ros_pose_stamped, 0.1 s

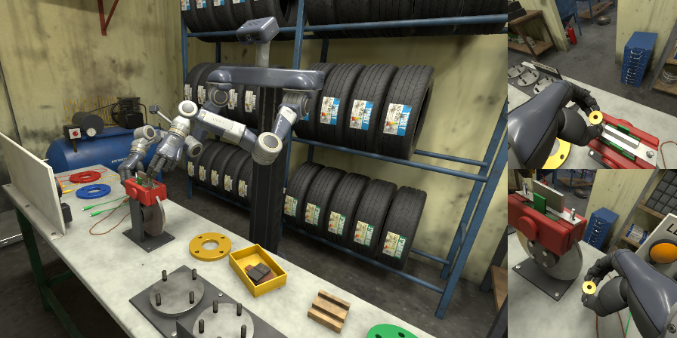R 586 -207 938, 9 34 -94, 99 11 13, 18, tips 15 29 124, 24 62 126, 6 62 125, -10 40 58, -21 40 53. L 642 -22 1061, 32 -34 -88, -73 -68 0, 19, tips 15 -30 124, 23 -64 125, 6 -63 125, -10 -43 56, -22 -42 51. Base. Camera 1140 660 1379, -80 -49 -34, -54 84 5
right_pose: {position: {x: 0.5856, y: -0.2073, z: 0.9378}, orientation: {x: -0.649, y: -0.739, z: -0.160, w: 0.083}}
right_gripper: {position: 0.0184}
right_thumb: {thumb_x: 0.0150, thumb_y: 0.0287, thumb_z: 0.1239}
right_index: {index_x: 0.0240, index_y: 0.0620, index_z: 0.1256}
right_middle: {middle_x: 0.0061, middle_y: 0.0621, middle_z: 0.1253}
right_ring: {ring_x: -0.0101, ring_y: 0.0401, ring_z: 0.0583}
right_little: {little_x: -0.0211, little_y: 0.0397, little_z: 0.0530}
left_pose: {position: {x: 0.6422, y: -0.0224, z: 1.0614}, orientation: {x: 0.889, y: -0.389, z: 0.221, w: 0.096}}
left_gripper: {position: 0.0186}
left_thumb: {thumb_x: 0.0147, thumb_y: -0.0298, thumb_z: 0.1242}
left_index: {index_x: 0.0235, index_y: -0.0639, index_z: 0.1252}
left_middle: {middle_x: 0.0063, middle_y: -0.0628, middle_z: 0.1250}
left_ring: {ring_x: -0.0100, ring_y: -0.0429, ring_z: 0.0560}
left_little: {little_x: -0.0218, little_y: -0.0418, little_z: 0.0511}
base: {forward: 0.0000, left: 0.0000, turn_left: 0.000}

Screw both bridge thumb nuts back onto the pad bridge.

right_pose: {position: {x: 0.5938, y: -0.1996, z: 0.9899}, orientation: {x: -0.616, y: -0.768, z: -0.156, w: 0.081}}
right_gripper: {position: 0.0037}
right_thumb: {thumb_x: 0.0161, thumb_y: 0.0426, thumb_z: 0.1197}
right_index: {index_x: 0.0227, index_y: 0.0544, index_z: 0.1234}
right_middle: {middle_x: 0.0059, middle_y: 0.0554, middle_z: 0.1228}
right_ring: {ring_x: -0.0099, ring_y: 0.0412, ring_z: 0.0566}
right_little: {little_x: -0.0210, little_y: 0.0406, little_z: 0.0512}
left_pose: {position: {x: 0.6422, y: -0.0213, z: 1.0615}, orientation: {x: 0.889, y: -0.390, z: 0.222, w: 0.096}}
left_gripper: {position: 0.0037}
left_thumb: {thumb_x: 0.0174, thumb_y: -0.0438, thumb_z: 0.1202}
left_index: {index_x: 0.0222, index_y: -0.0553, index_z: 0.1226}
left_middle: {middle_x: 0.0062, middle_y: -0.0575, middle_z: 0.1226}
left_ring: {ring_x: -0.0101, ring_y: -0.0431, ring_z: 0.0558}
left_little: {little_x: -0.0214, little_y: -0.0418, little_z: 0.0511}
base: {forward: 0.0001, left: 0.0001, turn_left: 0.000}
